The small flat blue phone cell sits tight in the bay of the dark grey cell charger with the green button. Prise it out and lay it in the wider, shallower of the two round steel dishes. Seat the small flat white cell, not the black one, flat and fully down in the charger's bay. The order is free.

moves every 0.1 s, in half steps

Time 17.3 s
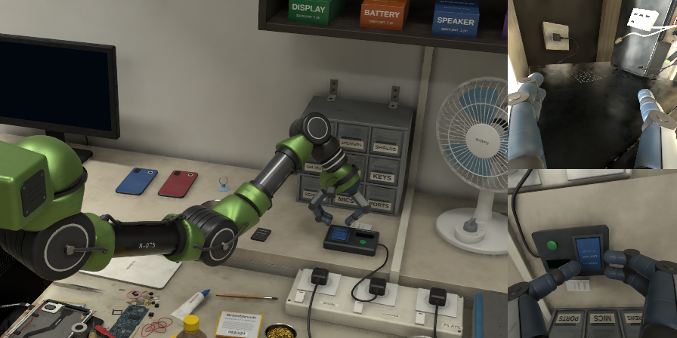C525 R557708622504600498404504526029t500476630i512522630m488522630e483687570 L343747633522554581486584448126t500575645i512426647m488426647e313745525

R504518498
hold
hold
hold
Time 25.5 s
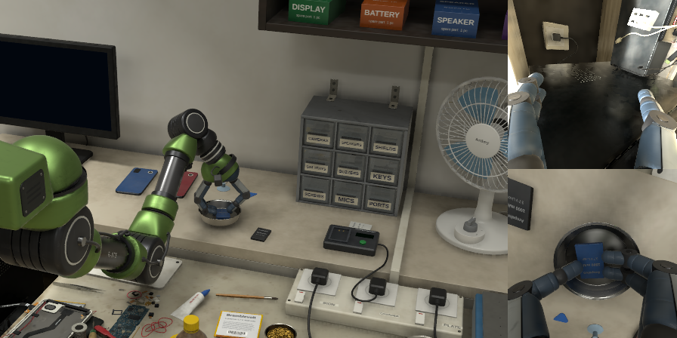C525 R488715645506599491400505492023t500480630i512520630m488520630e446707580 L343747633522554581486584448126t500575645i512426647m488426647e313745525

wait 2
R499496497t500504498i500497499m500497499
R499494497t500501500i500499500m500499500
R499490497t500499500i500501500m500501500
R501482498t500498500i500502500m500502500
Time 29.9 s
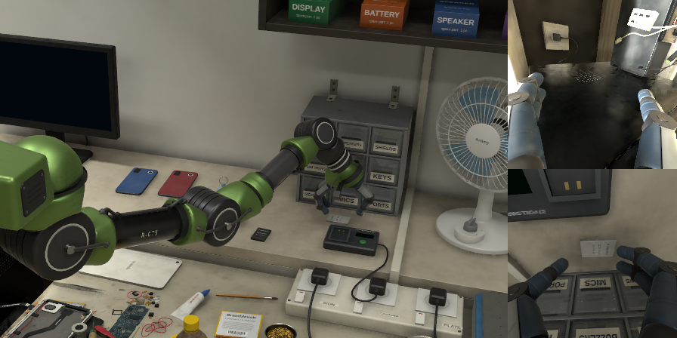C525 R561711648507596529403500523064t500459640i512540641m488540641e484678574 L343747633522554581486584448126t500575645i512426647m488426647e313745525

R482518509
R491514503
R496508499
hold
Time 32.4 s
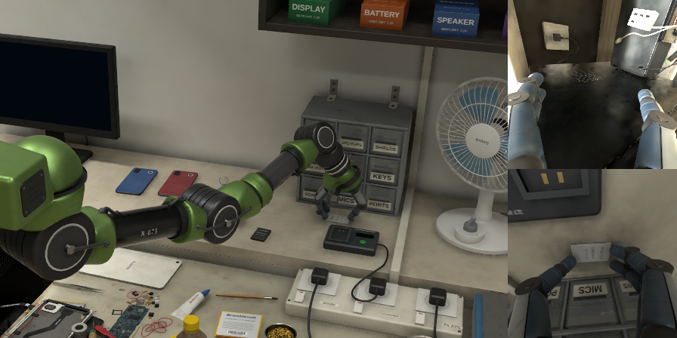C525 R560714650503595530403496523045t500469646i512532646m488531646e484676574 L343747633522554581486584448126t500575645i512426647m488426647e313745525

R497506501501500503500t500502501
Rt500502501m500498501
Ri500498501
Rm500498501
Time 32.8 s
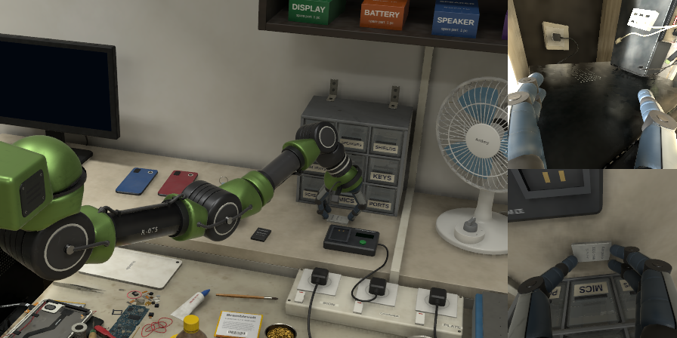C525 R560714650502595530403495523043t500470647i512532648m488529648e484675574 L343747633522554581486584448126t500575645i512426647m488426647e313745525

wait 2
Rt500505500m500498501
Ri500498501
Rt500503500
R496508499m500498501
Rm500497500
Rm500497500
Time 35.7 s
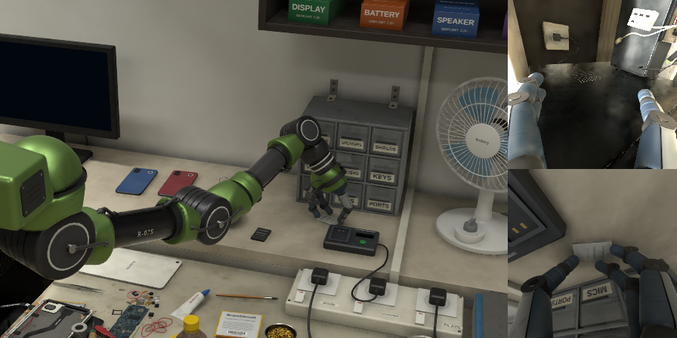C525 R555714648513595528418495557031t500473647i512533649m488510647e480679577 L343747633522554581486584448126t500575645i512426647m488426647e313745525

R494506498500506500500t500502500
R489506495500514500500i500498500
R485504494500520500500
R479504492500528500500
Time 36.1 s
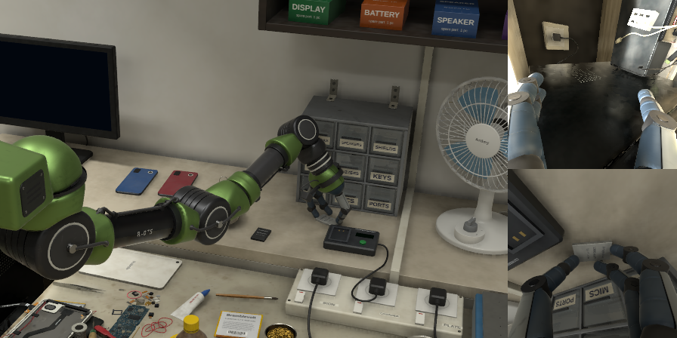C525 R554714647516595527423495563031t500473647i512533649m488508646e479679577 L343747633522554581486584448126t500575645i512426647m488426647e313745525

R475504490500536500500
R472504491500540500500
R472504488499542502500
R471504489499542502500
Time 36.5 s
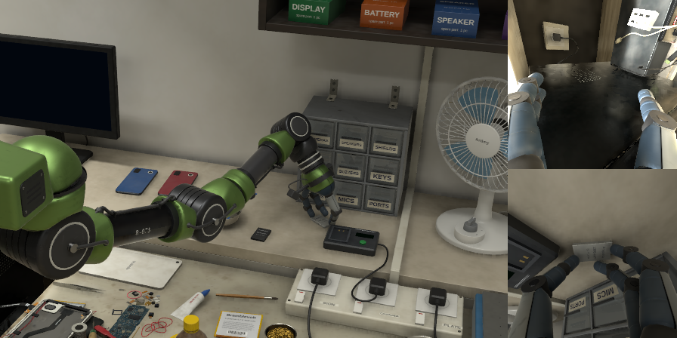C525 R550714646522595523439495579031t500473647i512533649m488508646e477679579 L343747633522554581486584448126t500575645i512426647m488426647e313745525

R471504489499544502500
R471504489500540500500
R475504490500536500500
R480506491499528502500
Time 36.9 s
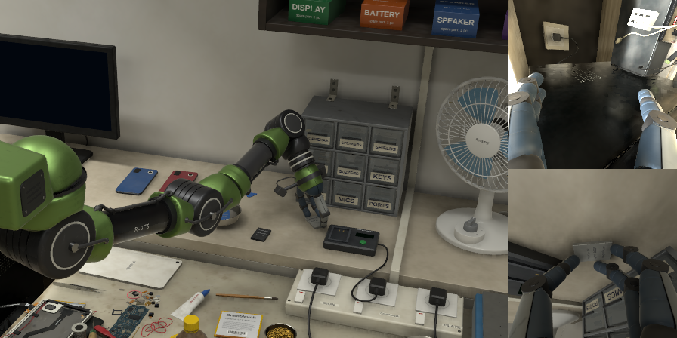C525 R546714644527595517459495591030t500473647i512533649m488508646e475677581 L343747633522554581486584448126t500575645i512426647m488426647e313745525

R484504491499522502500
R487504494499514502500
hold
hold
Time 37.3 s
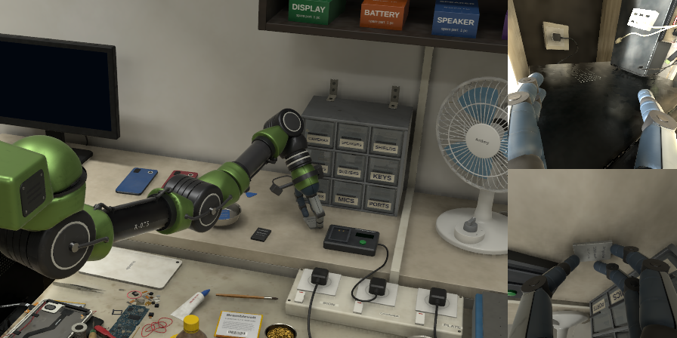C525 R545714644527595515466495594030t500473647i512533649m488508646e475675582 L343747633522554581486584448126t500575645i512426647m488426647e313745525

R497504498500502500500
hold
hold
Rt500496499i500504499m500506501
R497500498t500490489i500511498m500525490
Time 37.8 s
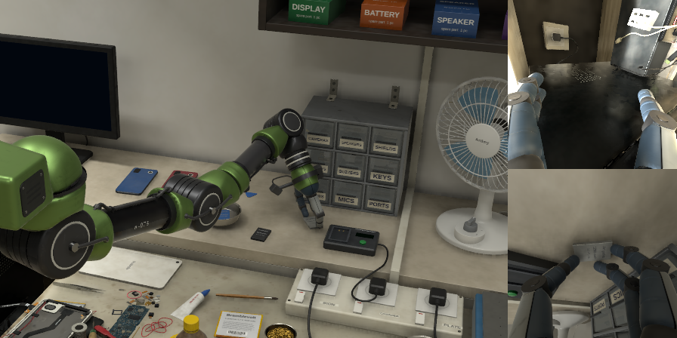C525 R544714644527595515467495594032t500473647i512534649m488509647e475674582 L343747633522554581486584448126t500575645i512426647m488426647e313745525

R497496498t500490491i500509498m500529496
R497490498500498500500t500491500i500504498m500525501
R497488498497492501500t500498501i500496495m500511501
R498492496496482499500i500495495m500502499
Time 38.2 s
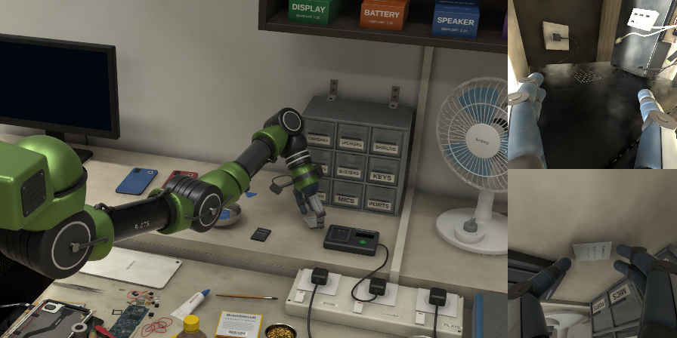C525 R544713644527595515466495594059t500462642i512539645m488538644e475675582 L343747633522554581486584448126t500575645i512426647m488426647e313745525

R499496497493472500500t500500493i500499493m500500493
R498498499492462502500t500500493i500500493m500499493
R498496499490458500500t500501493i500499493m500499493
R497496498489454502500m500499496
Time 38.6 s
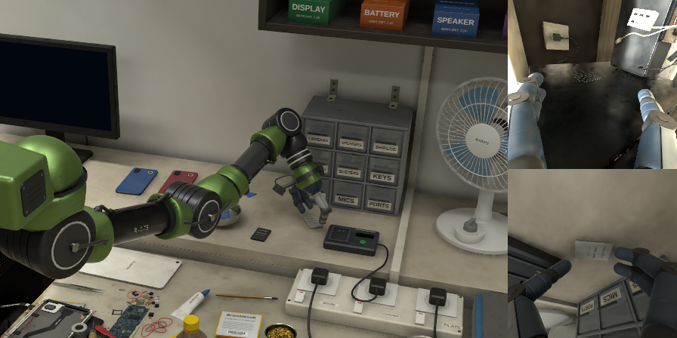C525 R544713644523596515448499585055t500464635i512536637m488535636e474679581 L343747633522554581486584448126t500575645i512426647m488426647e313745525

R497496498490454500500t500502499i500499500m500499500
R497496498490454500500t500501498i500499497m500499497
R497498498490456500500t500502499i500498499m500498499
R497498498489456502500t500504499i500497499m500497499
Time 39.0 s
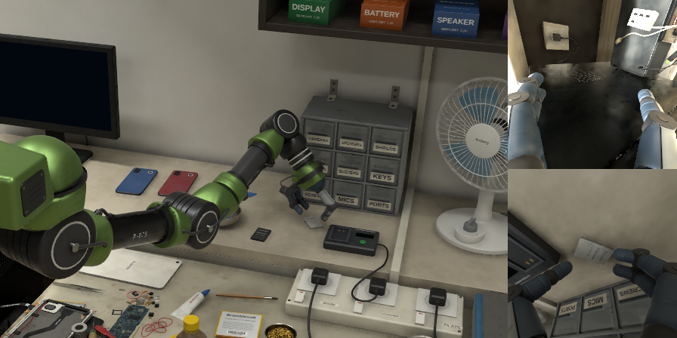C525 R544713643518597515427504568051t500466632i512534634m488534633e473684579 L343747633522554581486584448126t500575645i512426647m488426647e313745525

R496498499489456502500t500499499i500500499m500500499
R496498499490454500500
R496498499490454500500
R497500498490454500500
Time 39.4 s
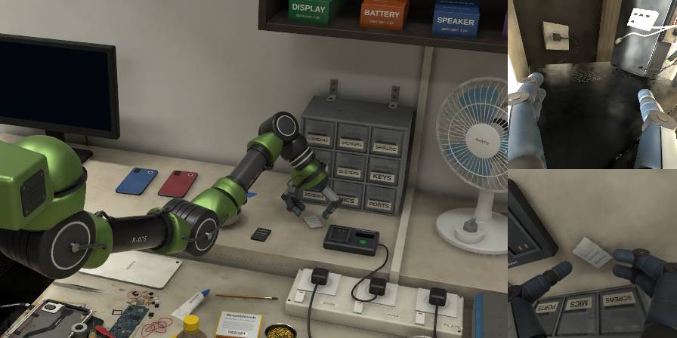C525 R543713644513598512411506545051t500465631i512533633m488533633e473687578 L343747633522554581486584448126t500575645i512426647m488426647e313745525

R498498499490456500500
R498498499490456500500
R498500499489454502500
R498500499489454502500
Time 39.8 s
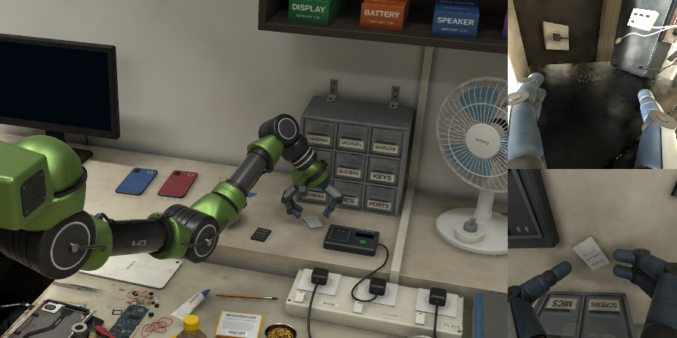C525 R543713644510599509402508519052t500465631i512534633m488533633e473690576 L343747633522554581486584448126t500575645i512426647m488426647e313745525

R498500499490454500500
R498498499492456502500
R498498499492456502500
R498498499491456503500
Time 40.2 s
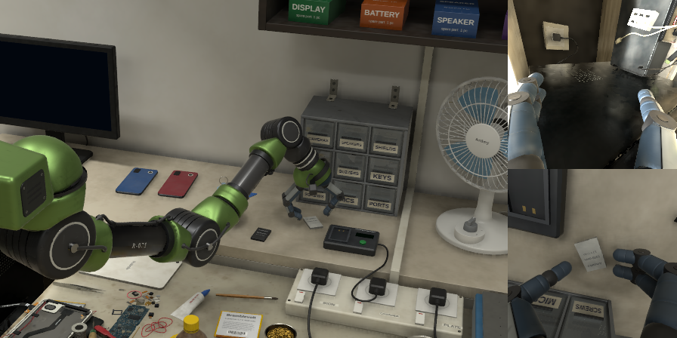C525 R543713644507600505401507492052t500465631i512534633m488533633e474691575 L343747633522554581486584448126t500575645i512426647m488426647e313745525

R498500499492462502500
R498498499493470500500
R498498499496482499500
hold
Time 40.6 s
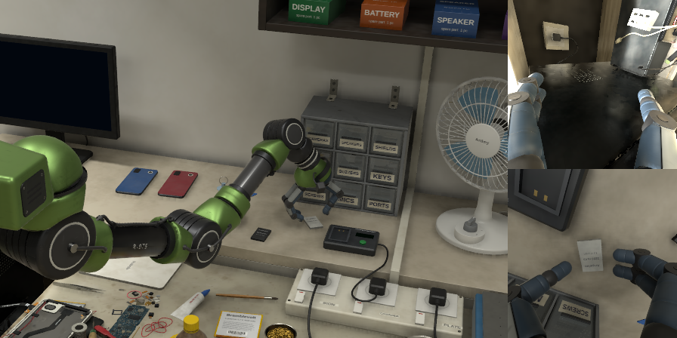C525 R543713644505600501404505472052t500465631i512534633m488533633e475691574 L343747633522554581486584448126t500575645i512426647m488426647e313745525

hold
hold
R498502499t500505498i500496498m500496498
R497506501t500506498i500495498m500495498
R497510501t500505499
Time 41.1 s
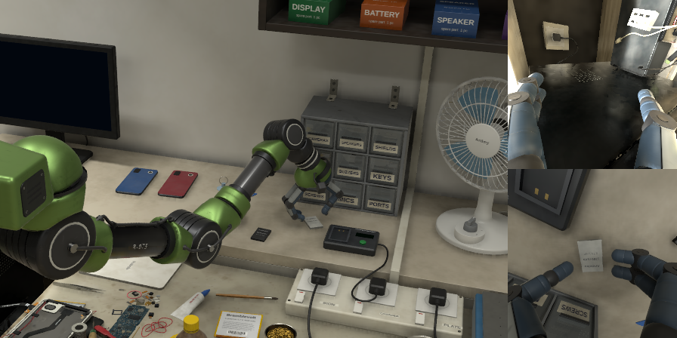C525 R543714644505600501404505471045t500469630i512531631m488531631e475692574 L343747633522554581486584448126t500575645i512426647m488426647e313745525

R497514501502498501500t500505500i500496500m500495500
R498516499t500502499i500498499m500499499
R498516499t500504499i500496499m500497499
R498512499t500501500i500499500m500499500
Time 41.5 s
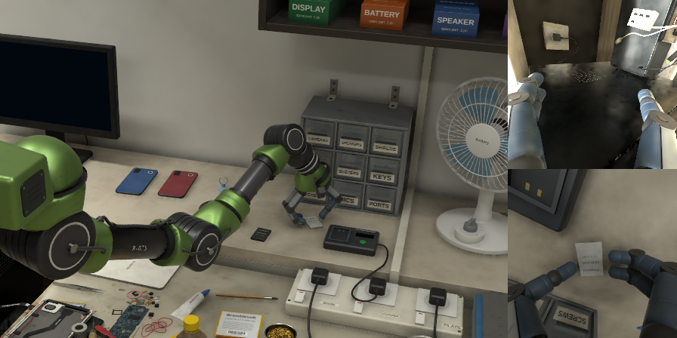C525 R543717644505600501405505471037t500473629i512527630m488527630e474693574 L343747633522554581486584448126t500575645i512426647m488426647e313745525

R498510499t500503499i500498499m500498499
R497508498t500500501i500499500m500499500
hold
Rt500499501m500500501
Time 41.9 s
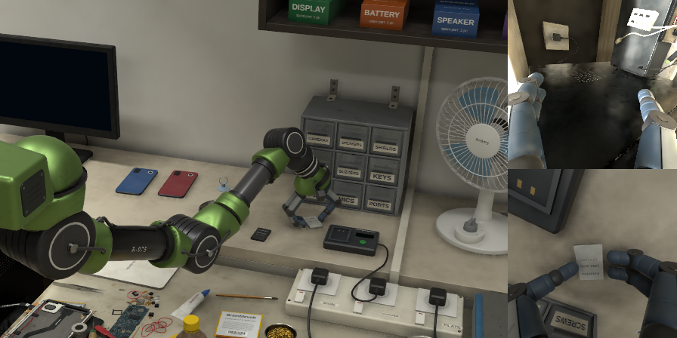C525 R543719644505600502405505471034t500474629i512525630m488526630e474694573 L343747633522554581486584448126t500575645i512426647m488426647e313745525

R498500499t500499500
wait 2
Ri500496500m500496500
Ri500495500m500495500
Rm500495500
Ri500495500m500495500
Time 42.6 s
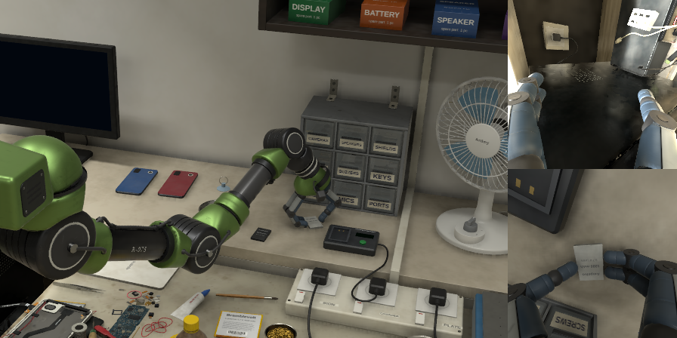C525 R543719644505600502405505471031t500473629i512521630m488522630e474694573 L343747633522554581486584448126t500575645i512426647m488426647e313745525

Ri500495500m500495500
Ri500498500m500495500
Rt500501500m500501500
Rt500504499m500500499
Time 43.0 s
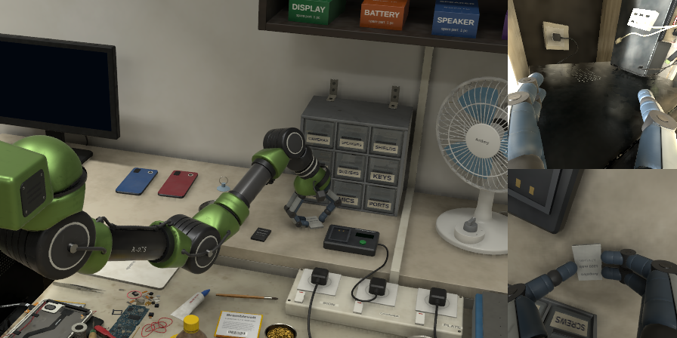C525 R543719644505600502405505471029t500472629i512519630m488518631e474694573 L343747633522554581486584448126t500575645i512426647m488426647e313745525

Rt500505498i500498499m500499499
hold
Rt500503499i500497499m500497499
hold
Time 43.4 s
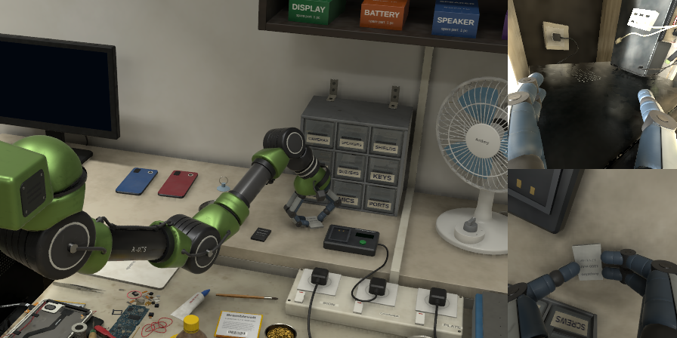C525 R543719644505600502405505471025t500476628i512518630m488519630e474694573 L343747633522554581486584448126t500575645i512426647m488426647e313745525

hold
R498494499500506500500t500502500
R499486497500512500500
R499466497500522500500
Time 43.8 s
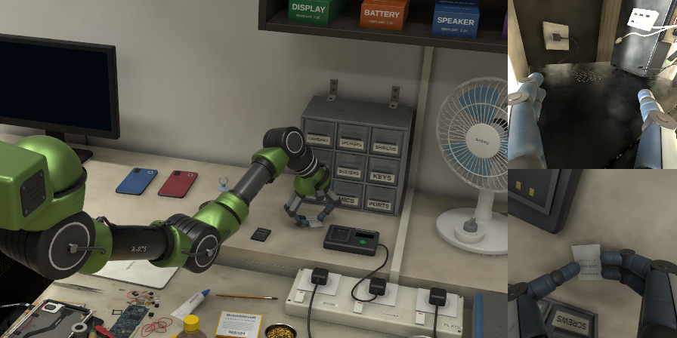C525 R543718644505600502404505473024t500476628i512518630m488518630e474693574 L343747633522554581486584448126t500575645i512426647m488426647e313745525

R502446494500526500500m500498500
R510428482500530500500
R520422465498532499500
R535436442498532499500t500503499i500498499
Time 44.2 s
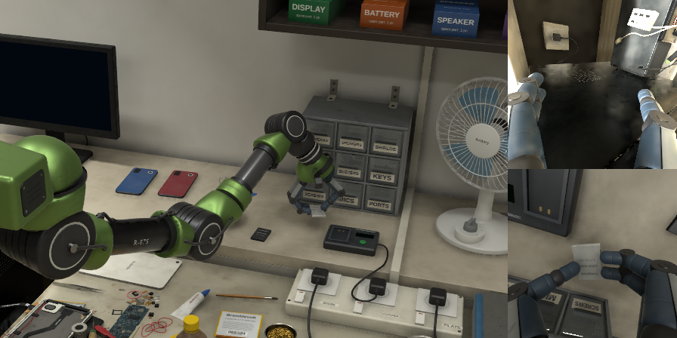C525 R545708641505600501401505490024t500476629i512517630m488517630e476687576 L343747633522554581486584448126t500575645i512426647m488426647e313745525

R547460425500532500500
R555490414500532500500i500498500m500498499
R554508416500532500500
R541526434498532499500
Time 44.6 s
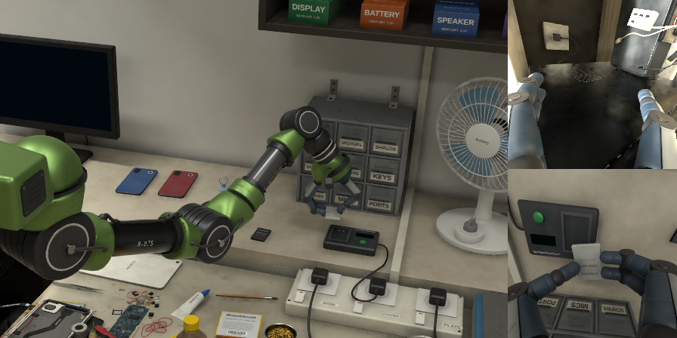C525 R553705628505600500401505509024t500477629i512517630m488517630e481687572 L343747633522554581486584448126t500575645i512426647m488426647e313745525

R526534455498530499500
R510532478498526499500
R502522490500520500500
R499510497500514500500
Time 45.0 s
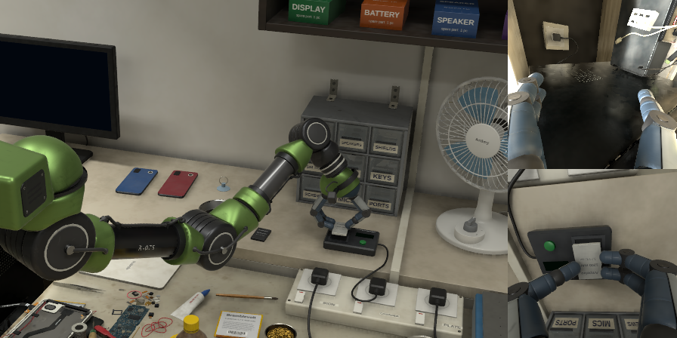C525 R557710622505600499403505525023t500477629i512517631m488517630e482689570 L343747633522554581486584448126t500575645i512426647m488426647e313745525

hold
hold
R497496498
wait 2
R498498499
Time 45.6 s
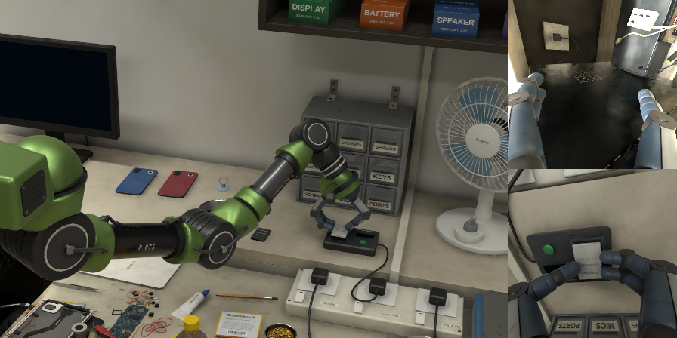C525 R557711622505600498404505528023t500477629i512517631m488517630e482688570 L343747633522554581486584448126t500575645i512426647m488426647e313745525

R498502499500498500500
R497504501500496500500
R497508498
R497508498
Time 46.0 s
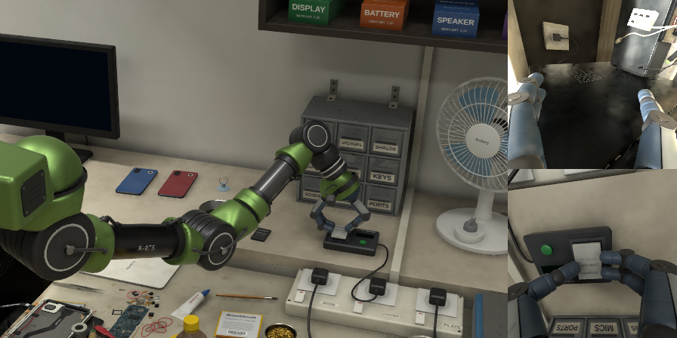C525 R557712622505600498404505526023t500477629i512517631m488517630e482689570 L343747633522554581486584448126t500575645i512426647m488426647e313745525

R497508498
R498508499
R498508499
R498508499
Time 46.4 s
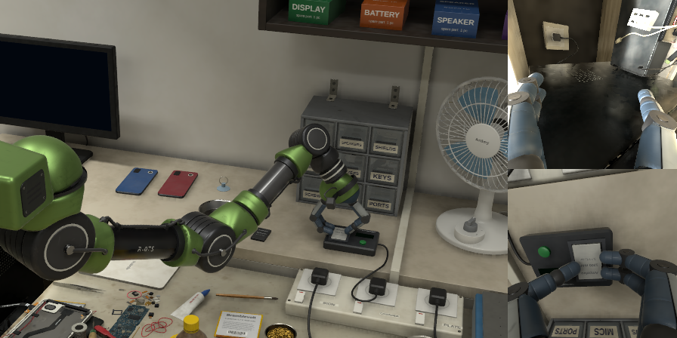C525 R557713622505600498404505526023t500477629i512517630m488517630e482690569 L343747633522554581486584448126t500575645i512426647m488426647e313745525

R498496499
R498496499
hold
hold
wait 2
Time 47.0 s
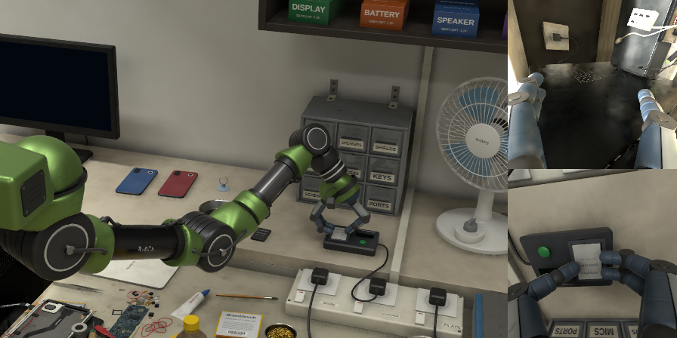C525 R557713622505600498404505526023t500477629i512517630m488517630e482690569 L343747633522554581486584448126t500575645i512426647m488426647e313745525

Rm500499500
Rt500501500i500499500
Rt500499500i500501500m500501500
Rt500497500i500503500m500503500
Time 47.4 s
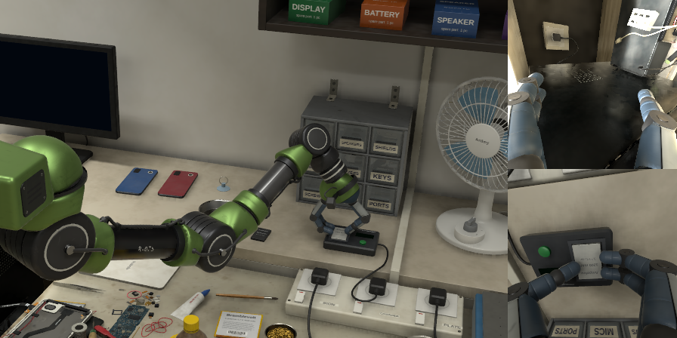C525 R557713622505600498404505526024t500476629i512517630m488517630e482690569 L343747633522554581486584448126t500575645i512426647m488426647e313745525

Rt500496500i500504500m500504500
Rt500494500i500508500m500508500
Rt500493501i500512500m500511500
Rt500496500
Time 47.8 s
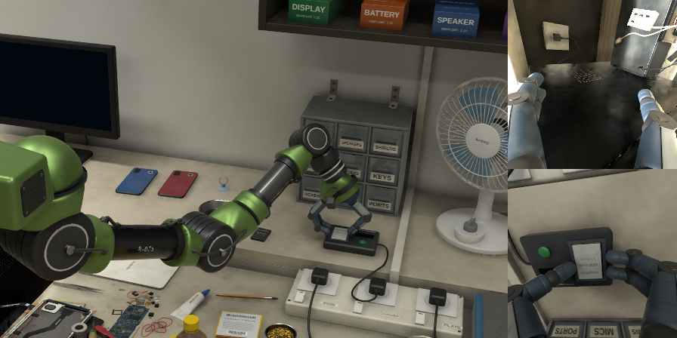C525 R557713622505600498404505526041t500469629i512527630m488527630e482690569 L343747633522554581486584448126t500575645i512426647m488426647e313745525

Rt500498500m500506500
Rt500499500
R498496499
R498492499
R498484499
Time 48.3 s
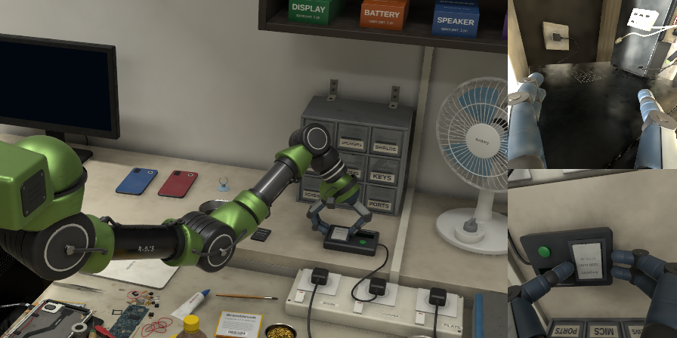C525 R557713622505600498404505526046t500468629i512531630m488531630e482690569 L343747633522554581486584448126t500575645i512426647m488426647e313745525

R497470498
R497456498
R497444498
R498440499
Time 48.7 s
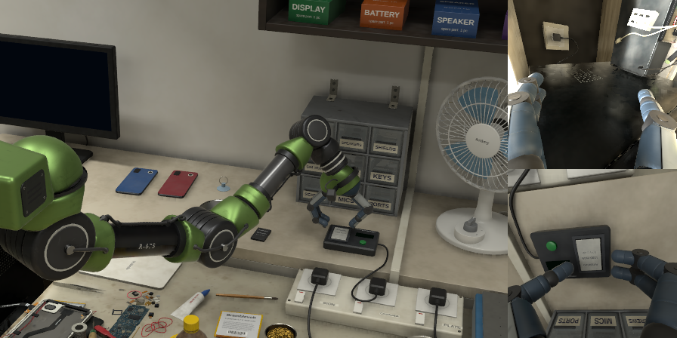C525 R557707622505600498404505526046t500468629i512531630m488531630e483687570 L343747633522554581486584448126t500575645i512426647m488426647e313745525

R498446499
R498460499
hold
hold
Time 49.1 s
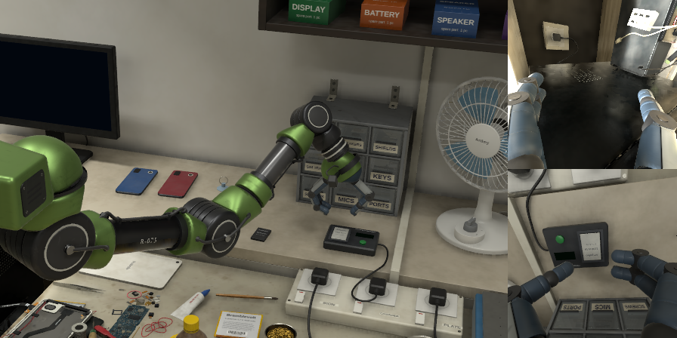C525 R557700622505600498404505526046t500468629i512531630m488531630e484683571 L343747633522554581486584448126t500575645i512426647m488426647e313745525

R497496498
hold
hold
hold
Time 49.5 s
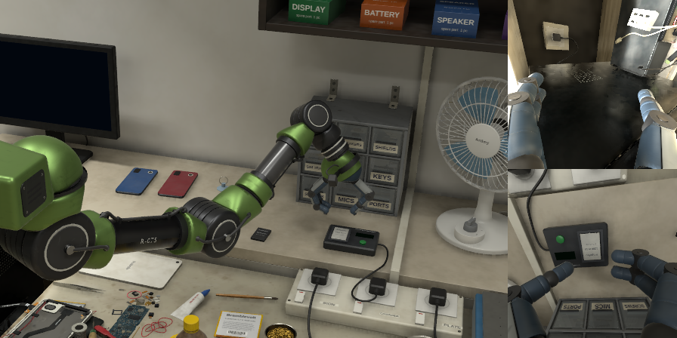C525 R557699622505600498404505526046t500468629i512531630m488531630e484683571 L343747633522554581486584448126t500575645i512426647m488426647e313745525

hold
hold
hold
hold
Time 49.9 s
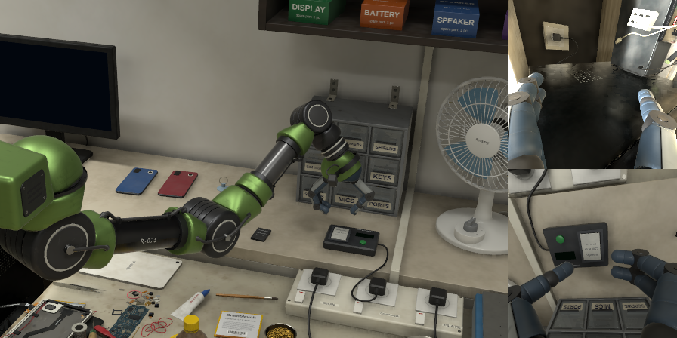C525 R557699622505600498404505526046t500468629i512531630m488531630e484683571 L343747633522554581486584448126t500575645i512426647m488426647e313745525

done
